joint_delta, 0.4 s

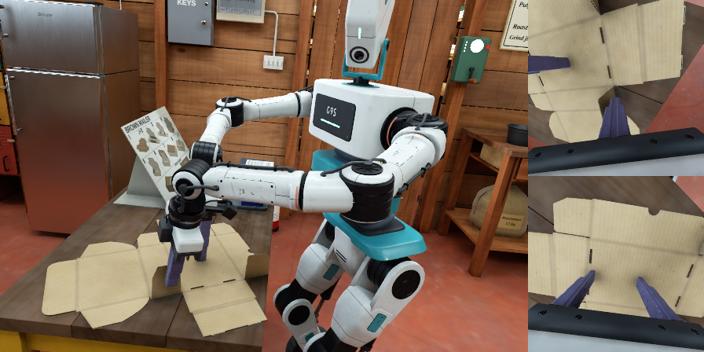R joints 83 8 -97 74 -99 78 -117, 511 2 16, 7 0 -100, -8 100 0, 92. L joints 80 35 -86 71 90 -72 40, 596 180 51, 12 -22 -97, -6 97 -23, 0. Torso joints 325. Base. Camera 681 859 541, -36 -87 -34, -93 35 8

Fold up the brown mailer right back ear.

R521567517512520506440463 L516551473663446438631513
